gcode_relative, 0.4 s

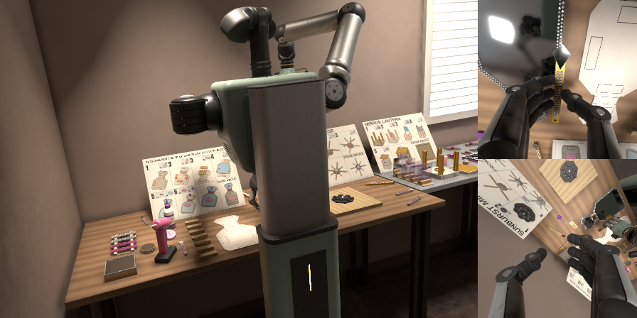R 458 -283 454, 0 1 -100, -81 59 1, 33, tips 0 -27 145, 23 25 147, 0 25 147, -23 25 147. L 243 -31 68, -1 0 -100, 1 100 0, 8, tips 0 14 144, 23 -12 146, 0 -12 146, -23 -12 146. Base. Camera -947 415 605, 93 -28 -25, -32 -94 -10

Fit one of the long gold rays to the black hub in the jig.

T1 G91 G1 X-0.5 Y-2.7 Z-0.4 A0.0 B0.0 C0.0 S33.6
T2 G91 G1 X-0.7 Y-1.8 Z0.4 A0.3 B-0.2 C0.0 S0.0
M100 (base) -15.6 -77.6 0.0
